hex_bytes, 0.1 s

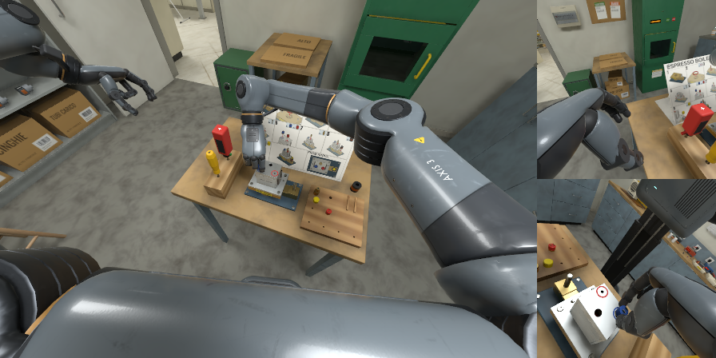R -29 462 364, 1 100 -1, -1 -1 -100, 4, tips 17 32 123, 25 59 125, 6 45 63, -14 43 56. L -382 320 493, 48 87 -15, -30 0 -96, 61, tips 17 -8 124, 27 -85 125, 6 -86 124, -13 -40 67. Base. Head 5 56. Camera 1433, 0 83 56, 100 0 0

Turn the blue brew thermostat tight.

7F98027FC800800800FFF8008008008008008008008008008007F38008008008008008008005DC800800800800800800800800800800800800800800800800800
